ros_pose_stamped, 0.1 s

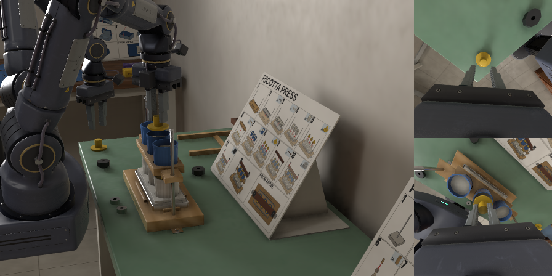R 349 -61 214, 0 0 -100, 64 -77 0, 20. L 252 355 80, 0 0 -100, -77 -64 0, 35. Base. Camera 61 -1455 645, 26 91 -32, 96 -28 0
right_pose: {position: {x: 0.3489, y: -0.0610, z: 0.2142}, orientation: {x: 0.940, y: 0.341, z: 0.001, w: 0.000}}
right_gripper: {position: 0.0204}
left_pose: {position: {x: 0.2520, y: 0.3551, z: 0.0799}, orientation: {x: 0.906, y: -0.424, z: -0.001, w: 0.000}}
left_gripper: {position: 0.0349}
base: {forward: 0.0000, left: 0.0000, turn_left: 0.000}

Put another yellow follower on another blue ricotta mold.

right_pose: {position: {x: 0.3484, y: -0.0609, z: 0.2073}, orientation: {x: 0.940, y: 0.341, z: 0.002, w: 0.000}}
right_gripper: {position: 0.0103}
left_pose: {position: {x: 0.2512, y: 0.3545, z: 0.0690}, orientation: {x: 0.906, y: -0.424, z: -0.001, w: 0.000}}
base: {forward: -0.0001, left: 0.0000, turn_left: 0.000}
